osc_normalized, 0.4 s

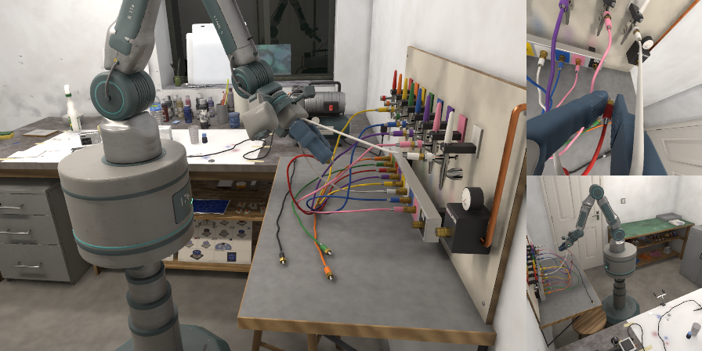R 563 -158 1075, 68 -39 -62, -32 -92 23, 12. Base. Camera 545 -965 1363, -14 91 -38, 99 13 -4

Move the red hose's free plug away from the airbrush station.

[0.010, -0.005, -0.004, -0.002, 0.000, 0.004, 0.81, -0.009, 0.000, 0.004]
